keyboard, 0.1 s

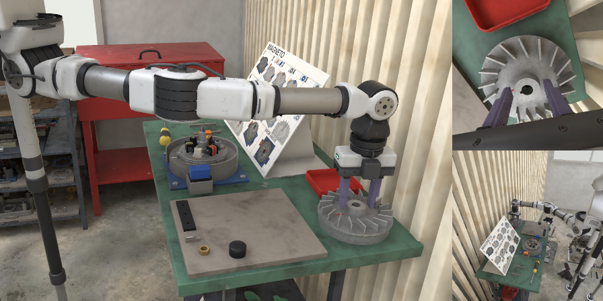R 286 475 765, 0 100 0, 100 0 6, 50. Base. Camera 519, 1 43 90, 100 -2 0

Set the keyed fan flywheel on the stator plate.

> f3
